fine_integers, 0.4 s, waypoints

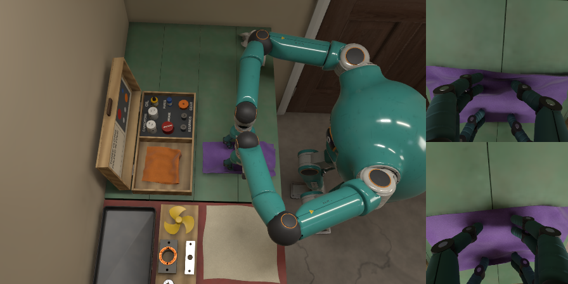R 475 -2 779, -1 4 -100, -100 1 1, 48, tips 0 -33 145, 12 32 147, -12 32 147. L 473 85 781, -1 -4 -100, 100 -1 -1, 48, tips 0 33 146, 12 -32 147, -12 -32 147. Base. Camera 620 637 2126, -3 -44 -90, -100 -1 4
47452,-227,77948,-21954,22153,636,4794,0,-3314,14547,1151,3164,14675,-1152,3216,14696,47315,8480,78122,22188,21914,-583,4758,0,3299,14591,1152,-3171,14696,-1152,-3167,14703,0,0,0

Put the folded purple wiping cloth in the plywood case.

47453,-219,77403,-21950,22156,636,4805,0,-3340,14550,1151,3240,14677,-1152,3245,14698,47341,8443,77557,22185,21921,-713,4758,0,3238,14593,1151,-3146,14696,-1152,-3141,14703,19,6,0
